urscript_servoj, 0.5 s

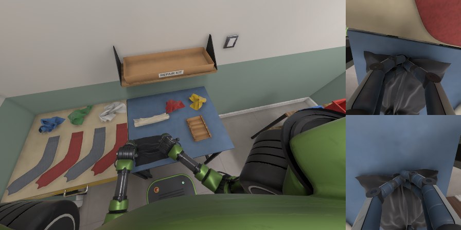R joints -39 -13 106 -28 -64 -132, 374 -38 798, -2 0 -100, -100 5 2, 0, tips 0 -7 145, 12 2 146, -12 4 147. L joints -11 -22 112 -12 -53 -162, 381 180 798, -1 0 -100, 100 6 -1, 0, tips 0 9 146, 12 -4 147, -12 -4 147. Torso joints 678. Base. Camera 97 -16 1669, 51 -12 -85, -23 -97 0
servoj([-0.6830, -0.2343, 1.8463, -0.4822, -1.1180, -2.3086]) # right
rq_move(255) # right
set_thumb([0.000, -0.007, 0.145]) # right
set_index([0.012, 0.002, 0.146]) # right
set_middle([-0.012, 0.004, 0.147]) # right
servoj([-0.1924, -0.3832, 1.9603, -0.2023, -0.9181, -2.8199]) # left
rq_move(255) # left
set_thumb([0.000, 0.009, 0.146]) # left
set_index([0.012, -0.004, 0.147]) # left
set_middle([-0.012, -0.004, 0.147]) # left
set_torso([0.678])
set_base([0.000, 0.000, 0.0000])

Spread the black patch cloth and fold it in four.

servoj([-0.6957, -0.2412, 1.9668, -0.4789, -1.2156, -2.3495]) # right
set_thumb([0.000, 0.020, 0.128]) # right
set_index([0.012, -0.018, 0.134]) # right
set_middle([-0.012, -0.018, 0.134]) # right
servoj([-0.1978, -0.3956, 2.0859, -0.1911, -1.0226, -2.8388]) # left
set_thumb([0.000, -0.020, 0.128]) # left
set_index([0.012, 0.019, 0.134]) # left
set_middle([-0.012, 0.019, 0.134]) # left
